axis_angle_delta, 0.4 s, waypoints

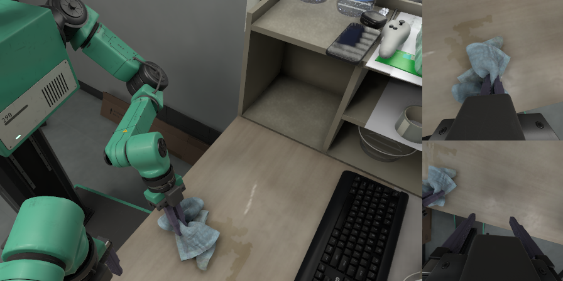R 448 -277 183, 0 0 -100, 0 -100 0, 80. L 476 -54 25, 34 -19 -92, -35 -93 6, 6. Camera 669 -357 739, -24 62 -75, 93 37 0

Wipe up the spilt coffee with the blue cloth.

right position: 0.0 -0.1 -0.1; rotation: 0.90 0.27 -0.33 0.1
left position: -2.2 -3.1 -0.1; rotation: -0.54 0.79 -0.29 0.2; gripper: 0.6
